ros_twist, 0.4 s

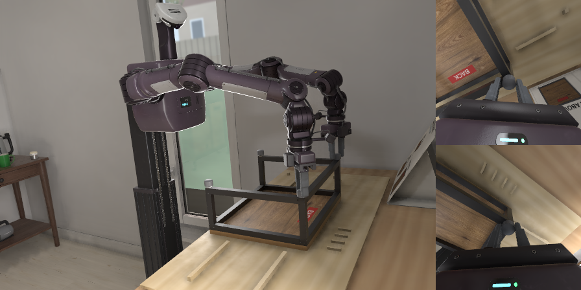R 651 -206 196, 0 0 -100, 62 -78 0, 28. L 646 212 195, 0 0 -100, 53 85 0, 34. Base. Camera 996 -1176 564, -53 83 -21, 85 52 -9

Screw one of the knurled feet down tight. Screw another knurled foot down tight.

right_twist: {linear: {x: 0.000, y: -0.001, z: 0.001}, angular: {x: 0.00, y: 0.00, z: -0.08}}
right_gripper: {position: 0.000}
left_twist: {linear: {x: 0.001, y: 0.003, z: 0.000}, angular: {x: -0.01, y: 0.01, z: -0.06}}
left_gripper: {position: 0.000}
cmd_vel: {linear: {x: 0.000, y: 0.000}, angular: {z: 0.000}}
